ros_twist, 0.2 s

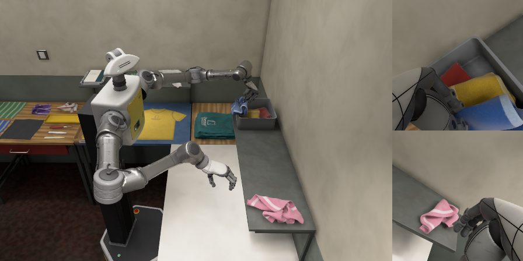R 616 -336 496, 18 0 -98, 98 1 18, 59, tips 12 13 134, 24 88 136, 6 89 135, -11 89 131. L 702 425 464, -33 -8 -94, -91 -22 34, 2, tips 16 -35 135, 25 -53 135, 9 -55 137, -11 -51 132. Base. Camera 649 -1256 1485, -13 79 -61, 99 16 0

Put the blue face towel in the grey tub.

right_twist: {linear: {x: 0.000, y: 0.000, z: 0.000}, angular: {x: 0.00, y: 0.00, z: 0.00}}
right_gripper: {position: 0.059}
right_thumb: {thumb_x: 0.000, thumb_y: 0.000, thumb_z: 0.000}
right_index: {index_x: 0.000, index_y: 0.000, index_z: 0.000}
right_middle: {middle_x: 0.000, middle_y: 0.000, middle_z: 0.000}
right_ring: {ring_x: 0.000, ring_y: 0.000, ring_z: 0.000}
left_twist: {linear: {x: 0.059, y: 0.009, z: -0.026}, angular: {x: -0.01, y: 0.03, z: -0.07}}
left_gripper: {position: 0.000}
left_thumb: {thumb_x: 0.000, thumb_y: 0.000, thumb_z: 0.000}
left_index: {index_x: 0.000, index_y: 0.000, index_z: 0.000}
left_middle: {middle_x: 0.000, middle_y: 0.000, middle_z: 0.000}
left_ring: {ring_x: 0.000, ring_y: 0.000, ring_z: 0.000}
cmd_vel: {linear: {x: 0.000, y: 0.000}, angular: {z: 0.00}}
